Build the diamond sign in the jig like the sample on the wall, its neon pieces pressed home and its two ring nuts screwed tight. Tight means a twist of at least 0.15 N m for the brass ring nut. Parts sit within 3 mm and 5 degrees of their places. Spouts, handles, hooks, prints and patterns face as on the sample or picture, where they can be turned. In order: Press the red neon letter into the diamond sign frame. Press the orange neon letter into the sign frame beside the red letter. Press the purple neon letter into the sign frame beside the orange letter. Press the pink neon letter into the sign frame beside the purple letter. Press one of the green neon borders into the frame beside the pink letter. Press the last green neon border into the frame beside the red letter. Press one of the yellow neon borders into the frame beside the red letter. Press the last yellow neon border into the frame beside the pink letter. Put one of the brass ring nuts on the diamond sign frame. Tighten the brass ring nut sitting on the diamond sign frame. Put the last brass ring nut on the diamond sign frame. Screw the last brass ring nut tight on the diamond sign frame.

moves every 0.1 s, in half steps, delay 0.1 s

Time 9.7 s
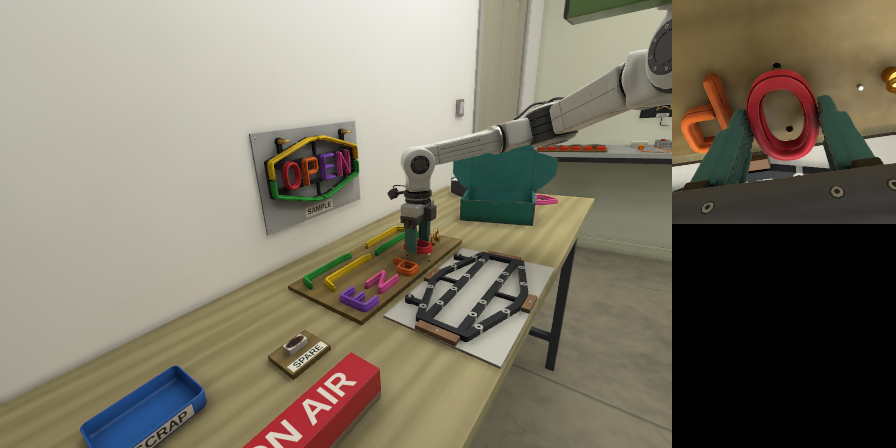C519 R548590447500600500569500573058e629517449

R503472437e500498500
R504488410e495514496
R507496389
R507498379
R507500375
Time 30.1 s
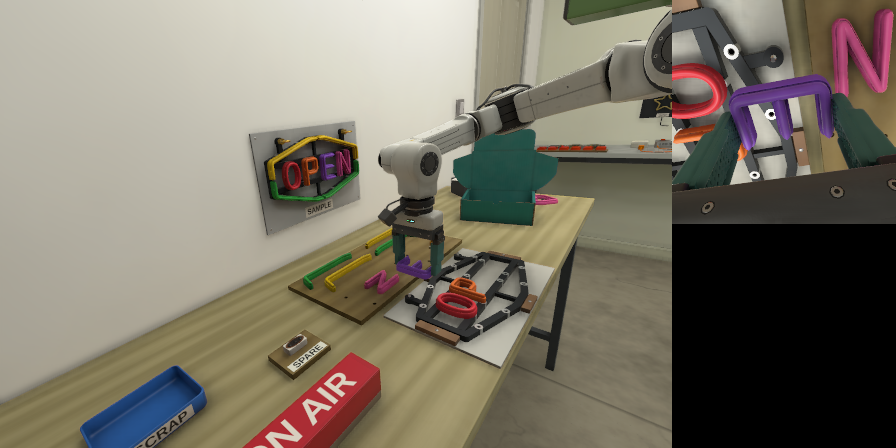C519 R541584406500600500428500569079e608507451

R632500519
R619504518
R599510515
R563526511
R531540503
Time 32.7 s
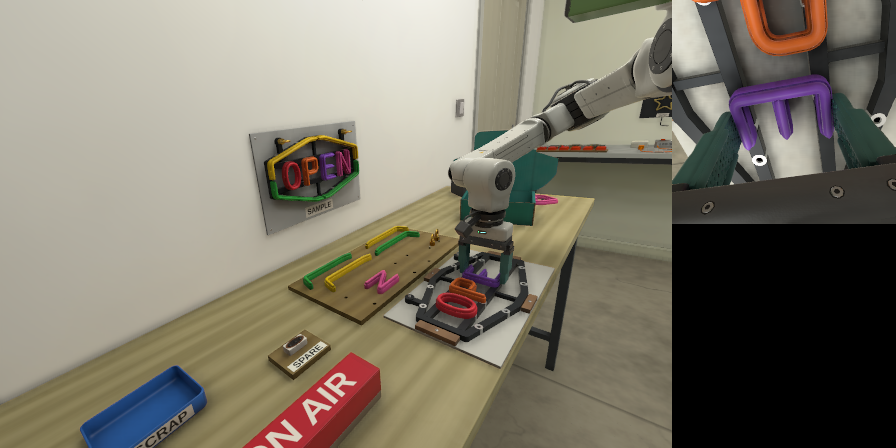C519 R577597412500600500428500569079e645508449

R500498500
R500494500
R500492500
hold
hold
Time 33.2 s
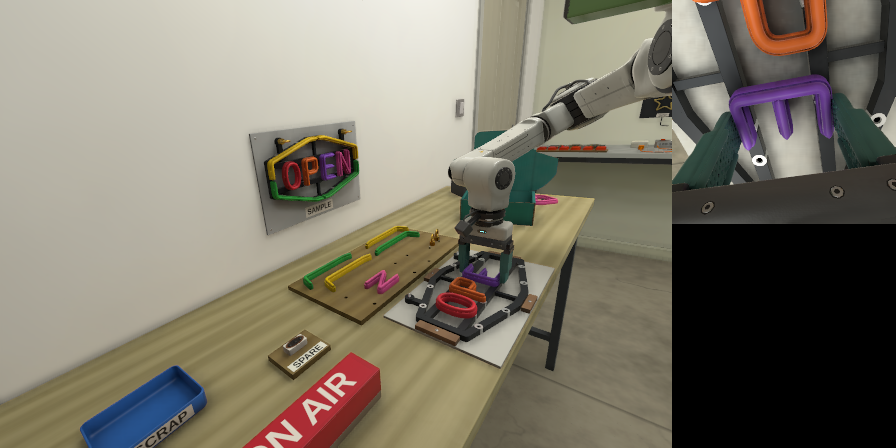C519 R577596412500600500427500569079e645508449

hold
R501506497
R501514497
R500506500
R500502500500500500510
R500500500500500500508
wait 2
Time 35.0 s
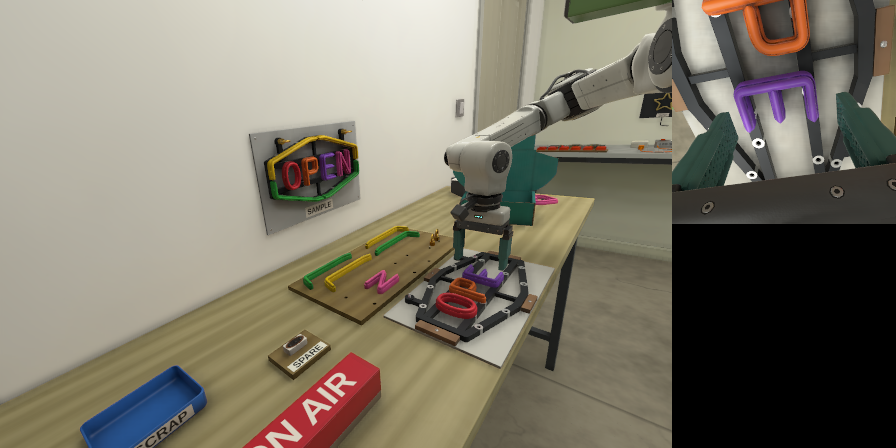C519 R575588412500600500428500569087e643502450

R389494508e396522510
R375502508500498500500
R370502508
R369500507
R375500508
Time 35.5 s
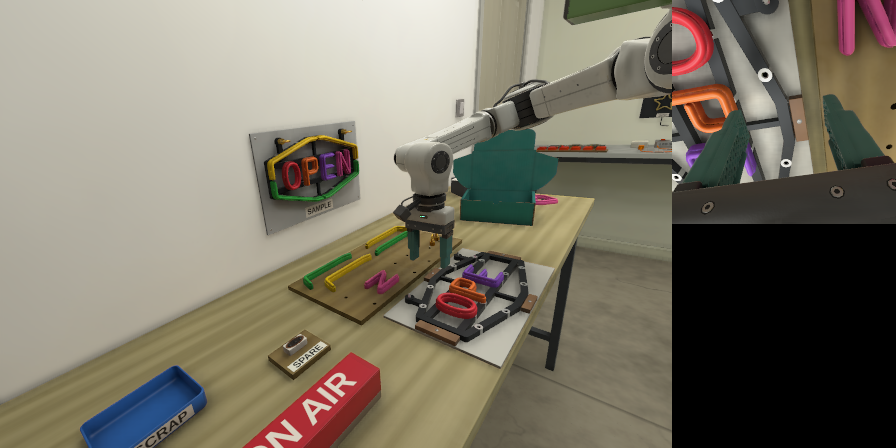C519 R543586414501600500427501568066e616506452

R388502506
R407506505
R438518506
R469528504
R492526503
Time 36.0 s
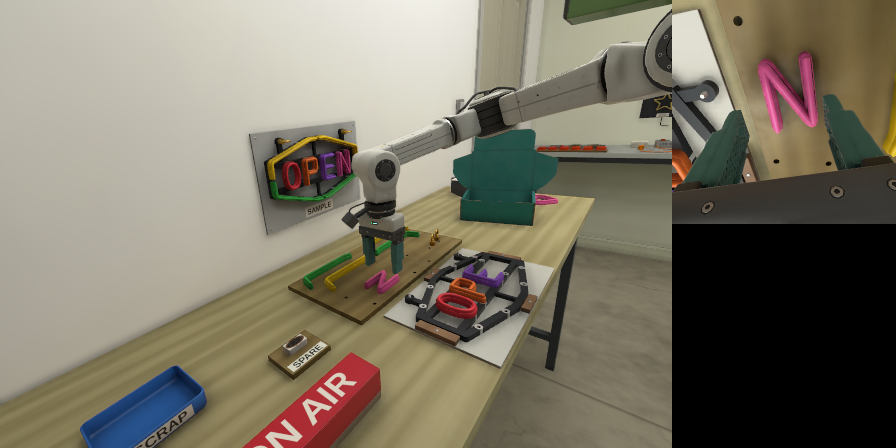C519 R519588415501600499427501568066e593508447

R498518501
hold
R500502500
R502500499
hold
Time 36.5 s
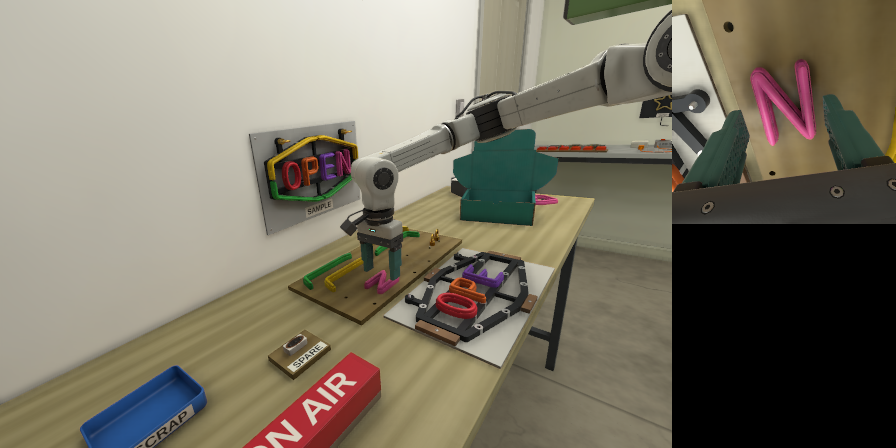C519 R518591416500600500427500568066e592510446

hold
R499506503
R501514504
R501522504
R501526502
R500522500
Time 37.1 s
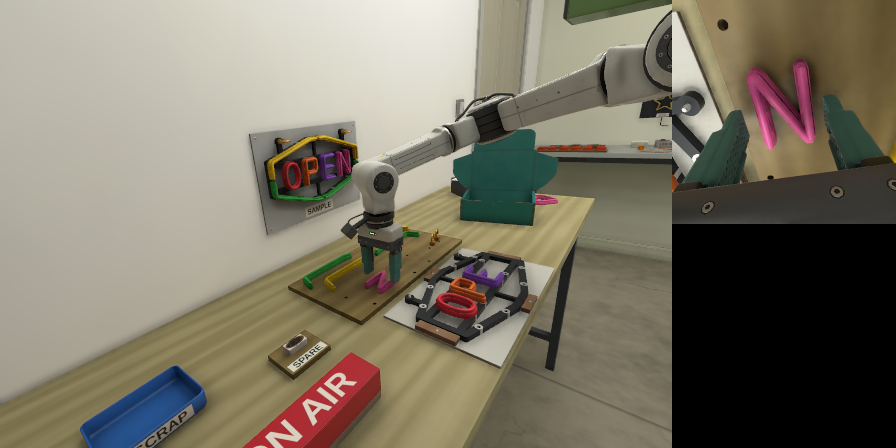C519 R519594416500600500427500568066e592512446

R500516500500500500460
R500510500500500500460
R500506500500500500460
hold
R502498499500500500460
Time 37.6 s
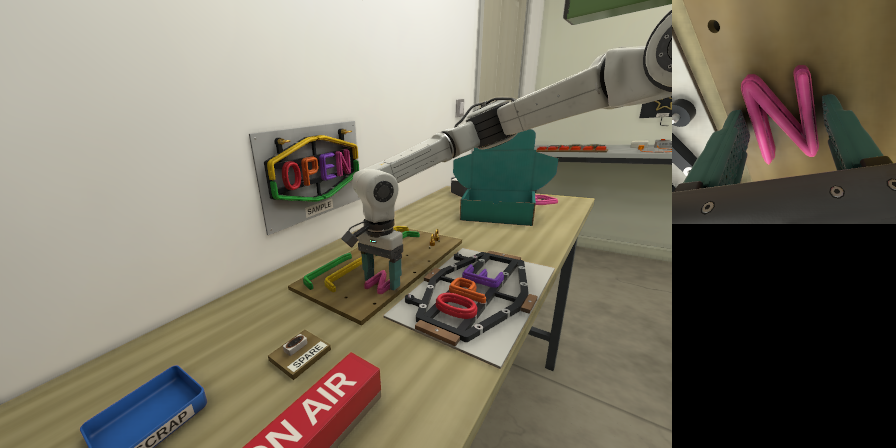C519 R519598416500600500427500568060e592514445

R502498499500500500460
R500498500500500500490
R500500500500500500490
R500498500500500500490
hold
hold
R500500500
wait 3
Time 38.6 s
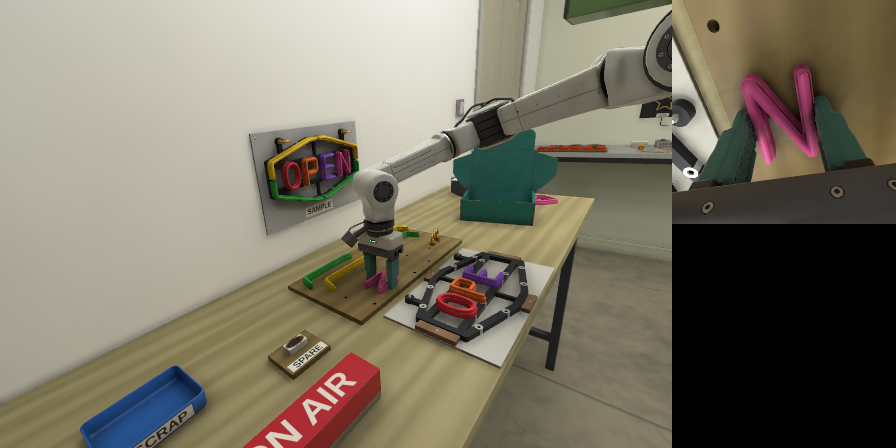C519 R519598416500600500427500568051e592514445

R502490499
R502480499
R500458500
R503440501500498500500e506474508
R518440502500488500500
R542454505500474500500
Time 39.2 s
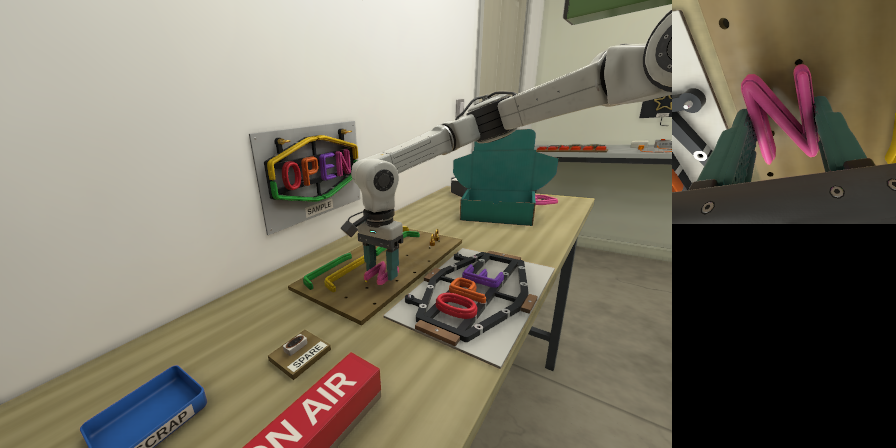C519 R519591416500600500427500568051e593510446

R576474509499452498500
R607490512499432498500
R625498514499420498500
R631498515500416500500
R633498514500416500500
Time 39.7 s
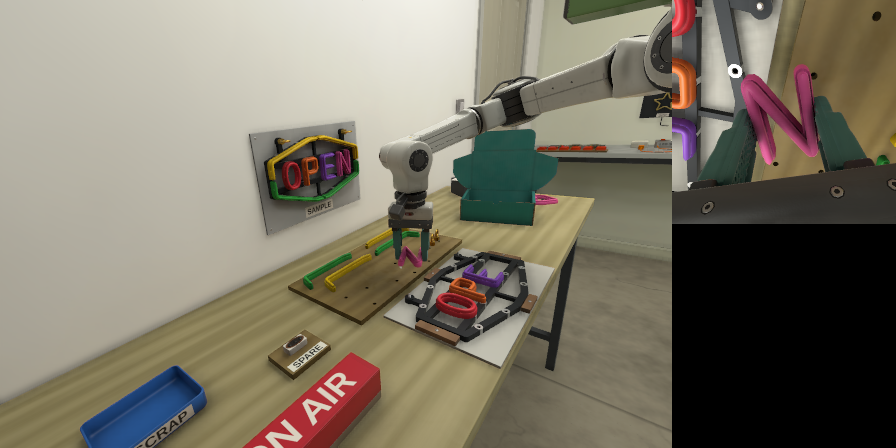C519 R540584419500600500404500526051e612502452

R633498514499416498500
R633498514499414498500
R630500513499416498500e619452479
R614504512499428498500e601458475
R591512509500442500500e580468475
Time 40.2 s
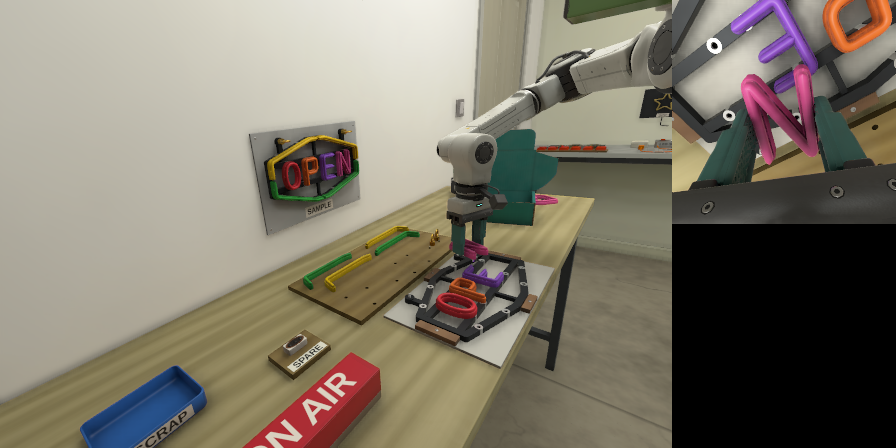C519 R572584422500600500409500458051e644490451

R555528506500462500500e545498484
R527540504500482500500e517518496
R508536502500494500500
R503524501
R500512500
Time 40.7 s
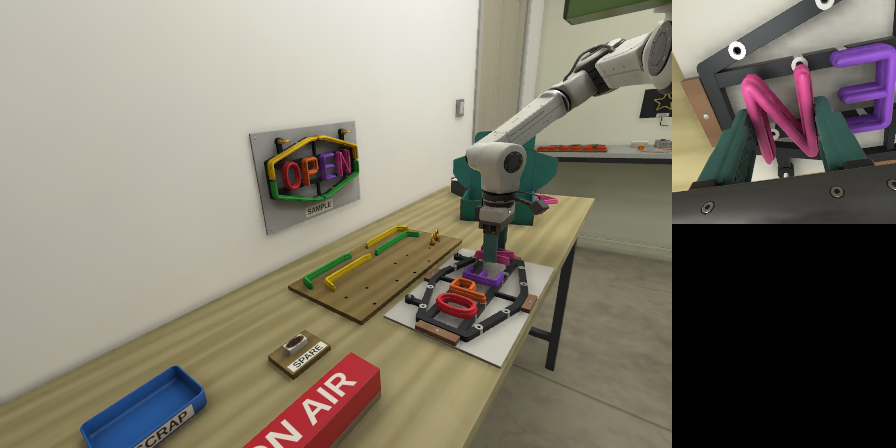C519 R589591424500600500431500428051e655490447

hold
hold
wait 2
R498504501
R497508502499500498500
R497508499
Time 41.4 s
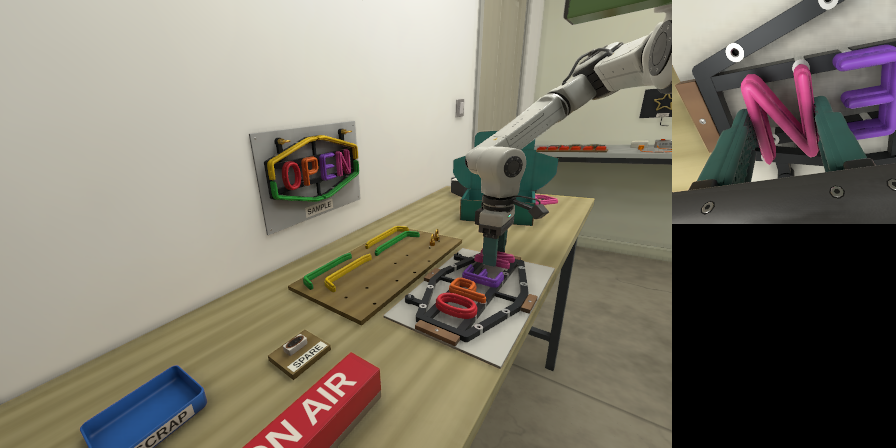C519 R589593424500600500431500428051e655491447

R499508498
R500510500
R500512500
R500516500
R500520500500500500500
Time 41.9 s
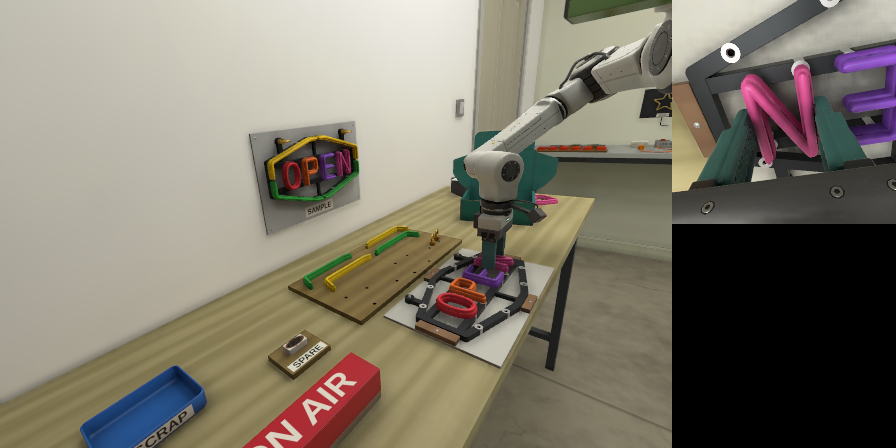C519 R588595424501600500431500427051e654493448

R500522500
R500522500
hold
hold
R500512500
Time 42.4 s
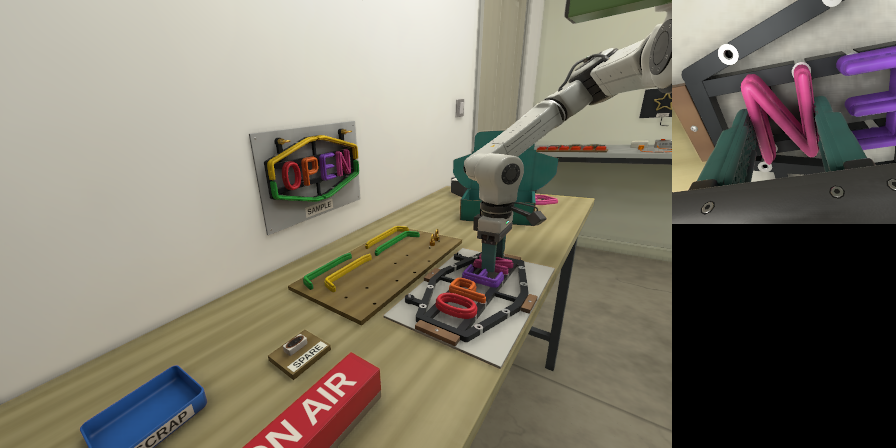C519 R588597424501600500431500427051e654494448

R500504500
R500498500
R500492500e503500498
hold
hold
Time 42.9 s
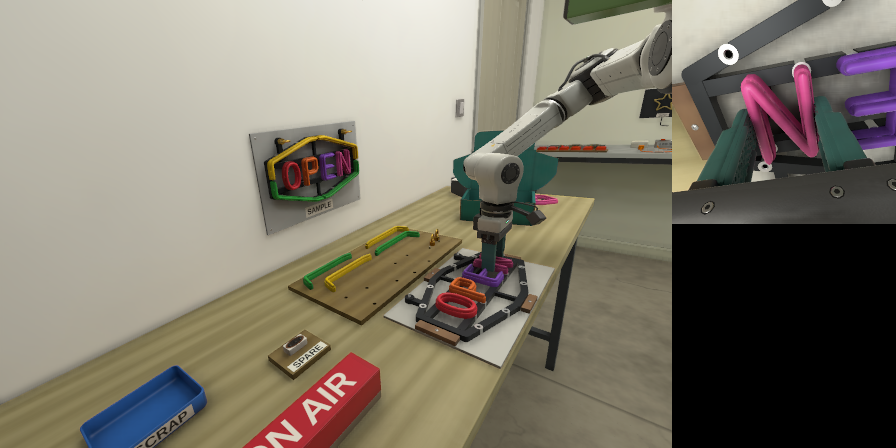C519 R588596424501600500431501427051e654494448

hold
R500506500
R500512500
R500506500
R502500499500500500510
R502500499500500500508
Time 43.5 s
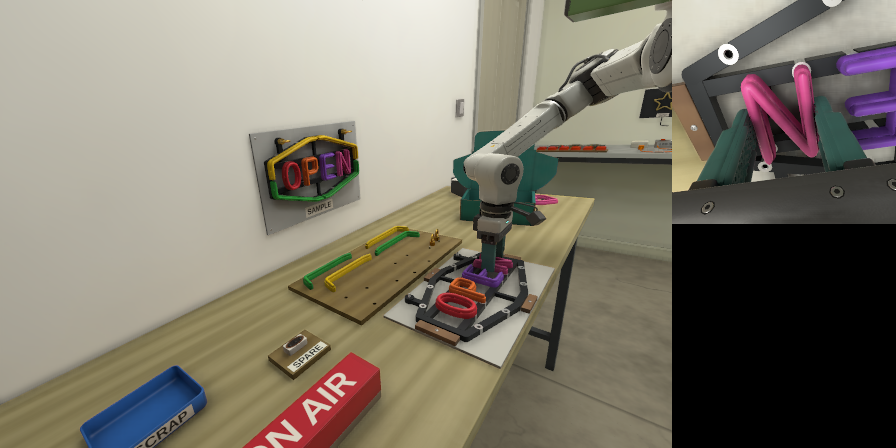C519 R588597424501600500431500427051e654494448

hold
hold
hold
R500498500
hold
R500490500
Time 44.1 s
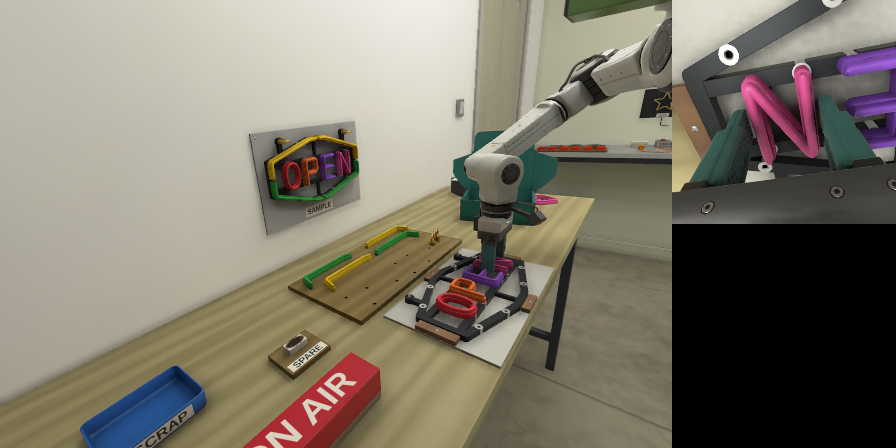C519 R588597424501600500431500427059e654494448

R499480498
R497462499
R489448502500504500500
R467452505500514500500
R441468509500526500471
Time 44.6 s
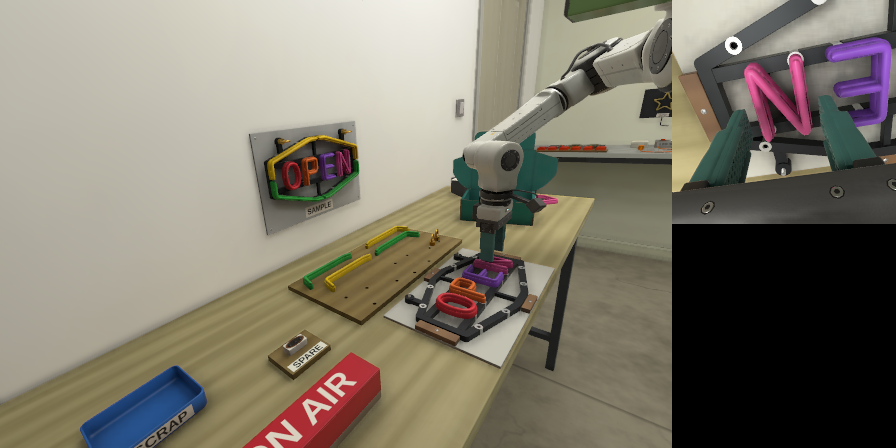C519 R587588425501600500430500429059e654489448

R408486514500540500500
R383496517500550500500e402540523
R370502518502556499500e391542521
R365502519502558499500e385540513
R365500519501558502500
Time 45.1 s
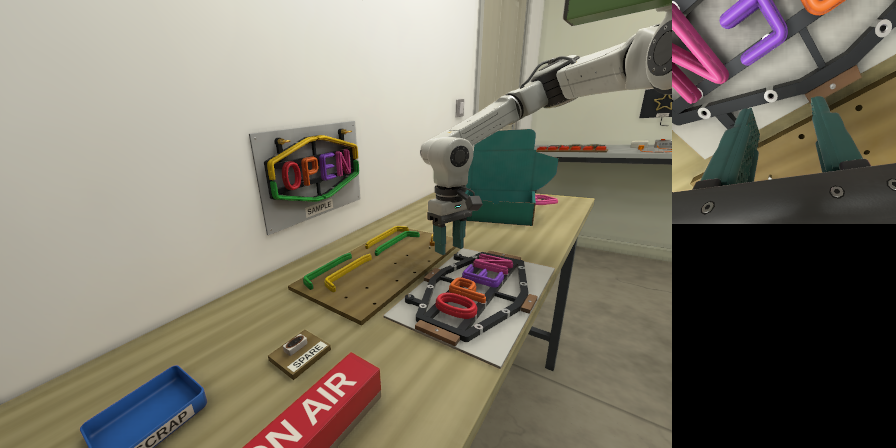C519 R563586428501600500409501458047e634494453

R367500521501558502500
R367500521501558502500
R367502521501556502500
R367502521503556501500
R367500521503558501500
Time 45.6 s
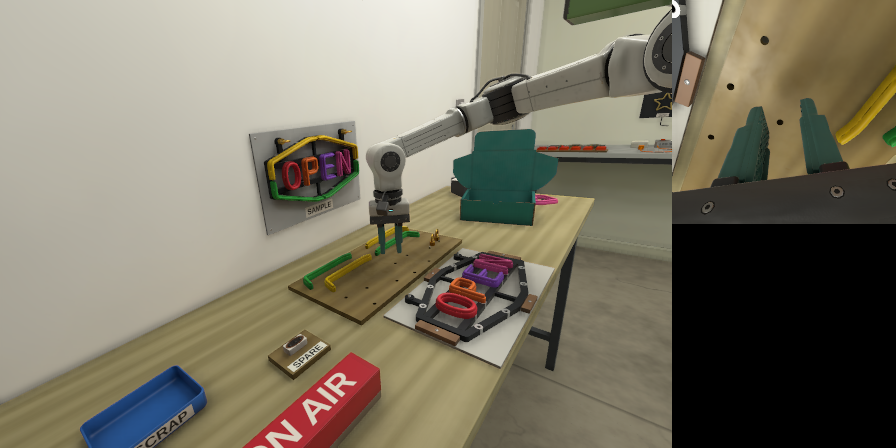C519 R527586433501600499401501510030e603501451

R367500521501558502500
R369500521501556502500
R383502519503550501500
R399504518504542502500
R434518513502528503500
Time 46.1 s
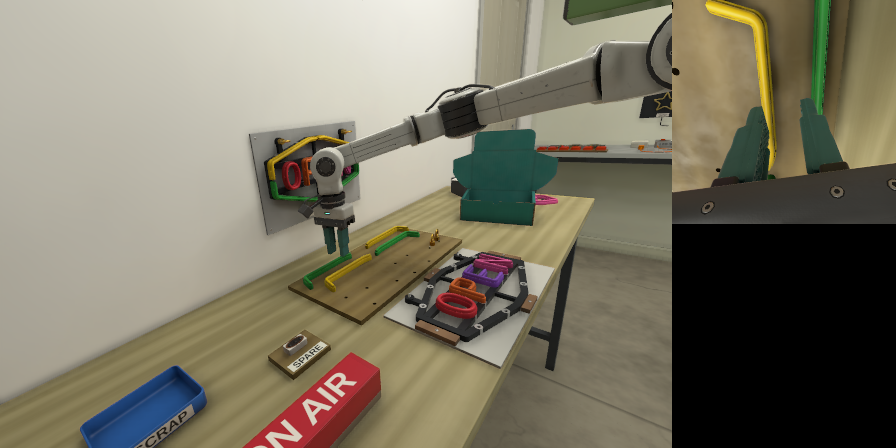C519 R491586438502600499420502560030e572506437

R465528509502516503500
R487526506
R497518502
R499510503
hold
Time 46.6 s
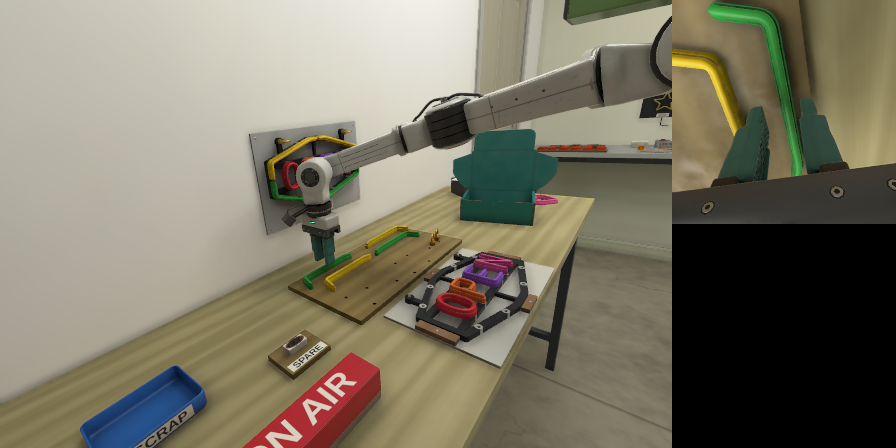C519 R483592439501600500427501569030e562510429

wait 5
R501498502
hold
hold
hold
R499506498
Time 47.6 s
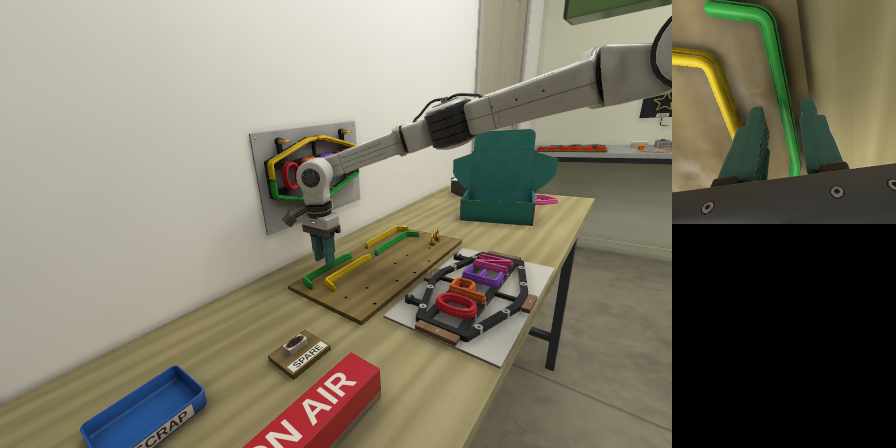C519 R483592440500600500427500568030e562510429

R499514498499502498500
R500520500
R500522500500500500500
R501520497
R500516500
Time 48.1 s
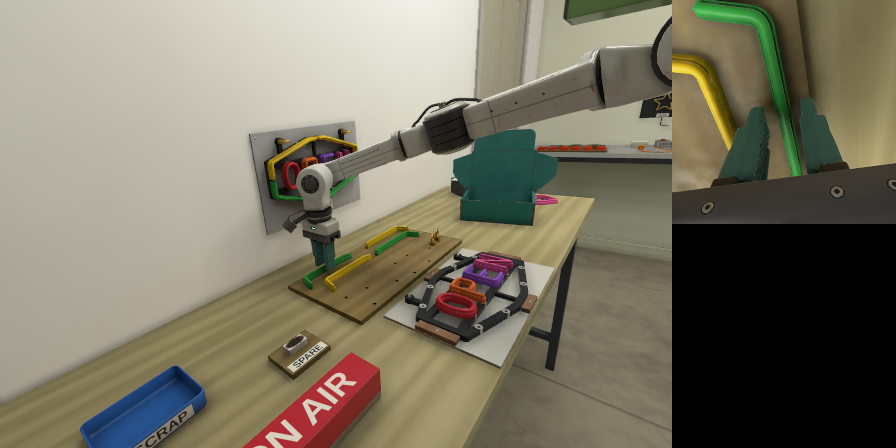C519 R483596440501600500428501569030e561512427

R500508500
R500502500
hold
R500500500500500500470
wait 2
R500500500
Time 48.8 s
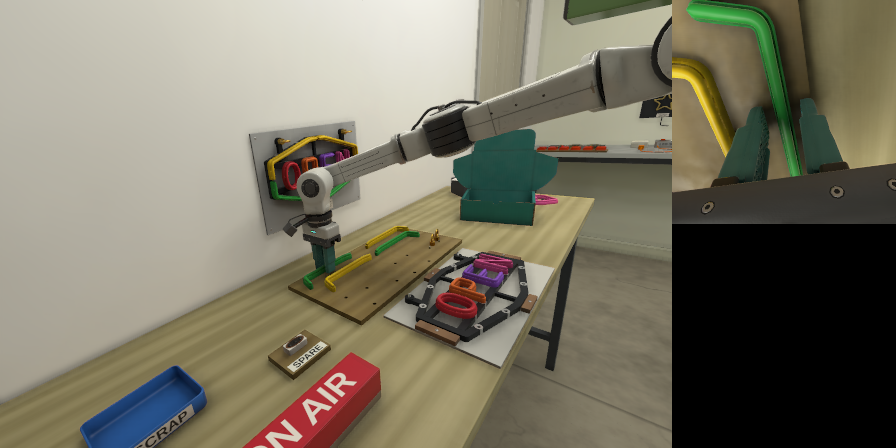C519 R483598440501600500427501569030e560514426

hold
hold
hold
hold
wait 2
R500492500
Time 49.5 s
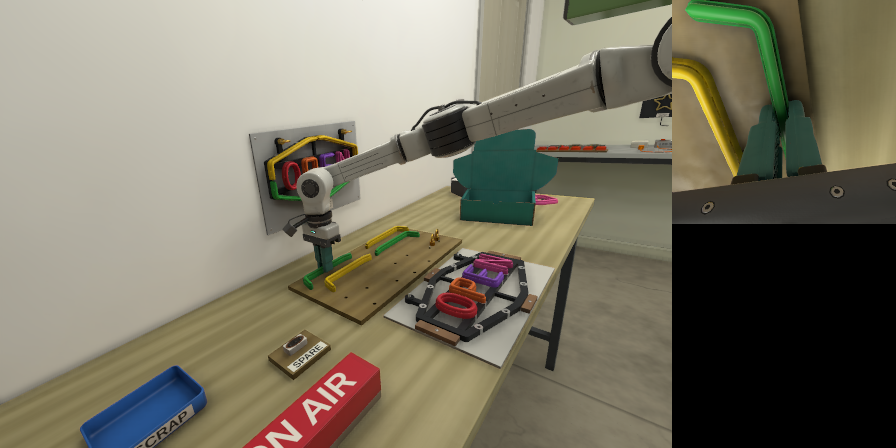C519 R483598440501600500427501569011e560514426

R502482499
R503460501
R503444501500502500500
R514440495500512500500
R533452492500524500500
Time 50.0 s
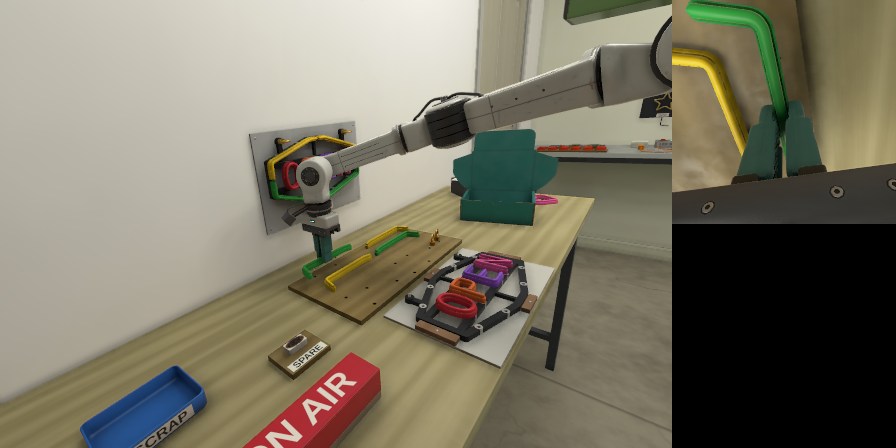C519 R484589440501600500429500570011e562510429

R566472484500546500500
R595488476499566498500
R615496470499578498500
R622498470499584498500
R626500468497588499500e612496544
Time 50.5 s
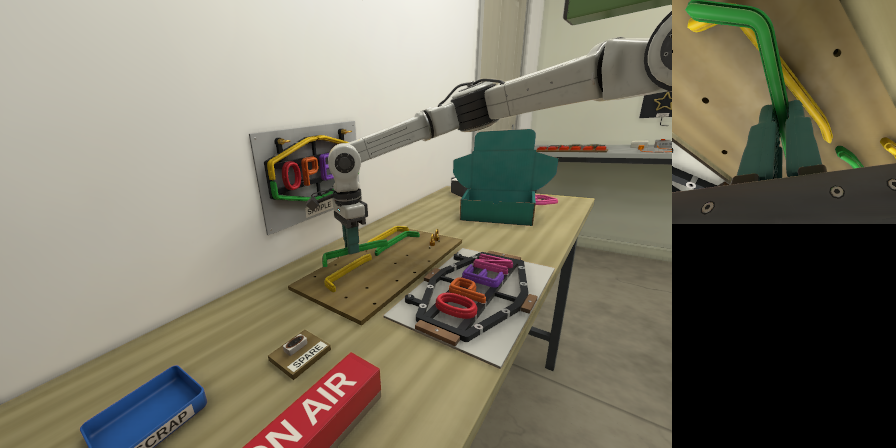C519 R506584434500600500473500596011e581503443

R626500468499590498500e613504534
R626500468500590500500e610500527
R624498466500588500500e607498519
R626498468499588498500
R626498468499590498500
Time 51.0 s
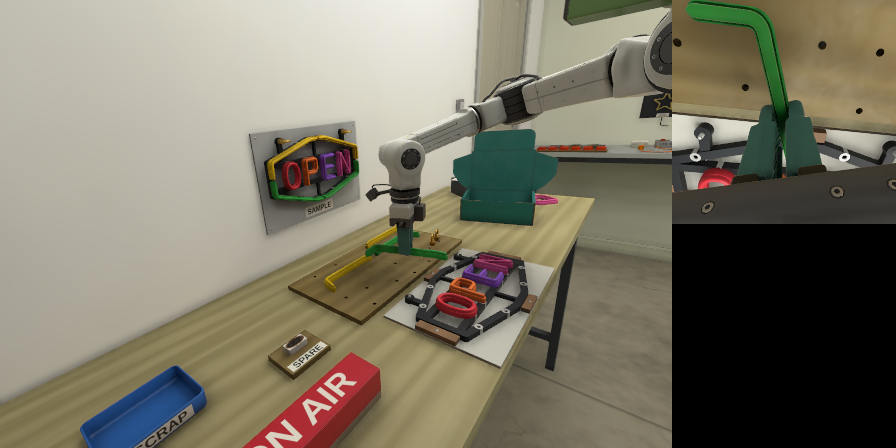C519 R538584426500600500551500586011e611502452

R626500468499590498500
R626500468499588498500
R624500469499588498500
R624500469502588499500e629520465
R624500469502588499500
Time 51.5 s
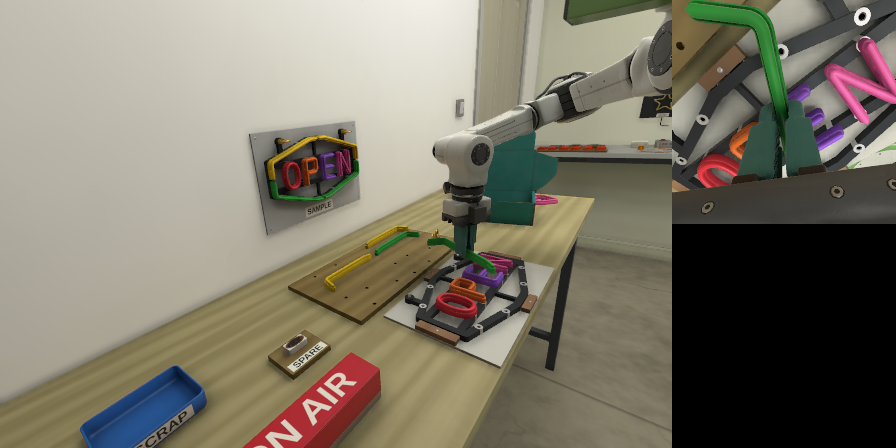C519 R571584418500600500597500523011e642504450

R620500469499586498500
R603506474499574498500
R580514479500558500500
R547528487500534500500
R523540494499516498500
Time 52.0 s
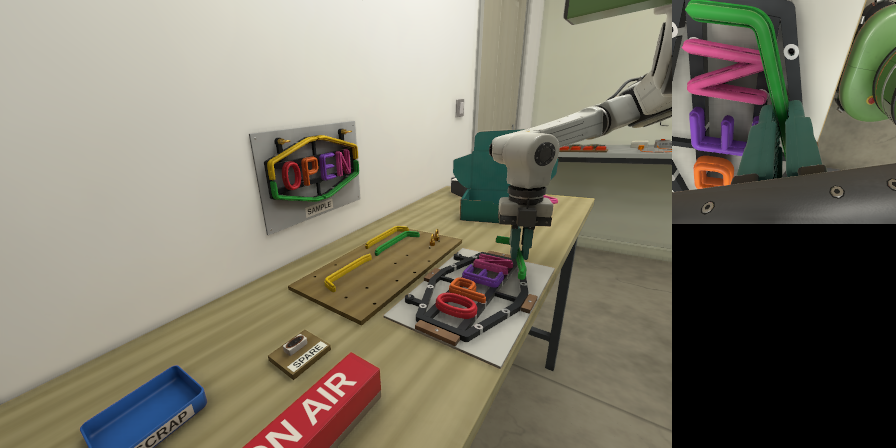C519 R598586411499600500591500459011e674509435

R507536500
R503522501
R500508500
R500502500
hold
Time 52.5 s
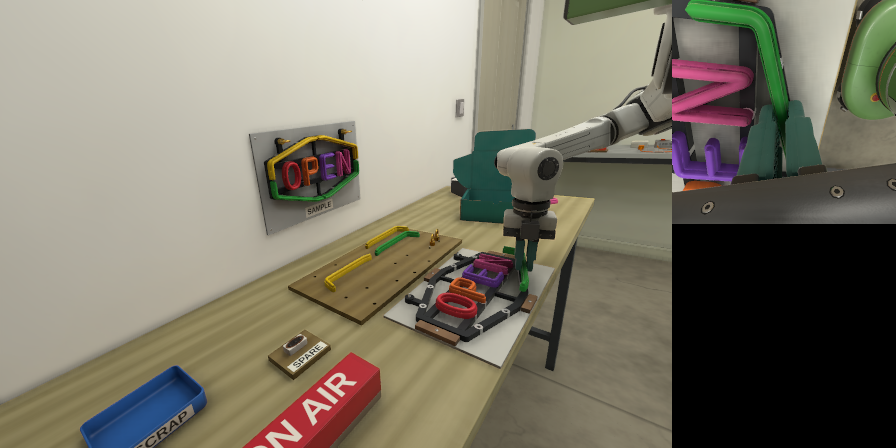C519 R600593411500600500590500455011e677513432

hold
R500502500
R500506500501500502500
R500508500
R500508500
R500510500
R500512500
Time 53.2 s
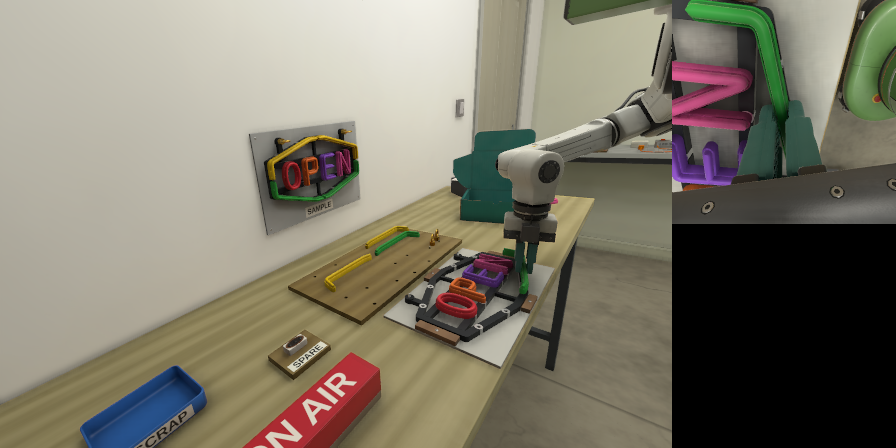C519 R600595411500600500590500455011e677514431

R500516500
R500518500
R500520500
R500520500502500499500
hold
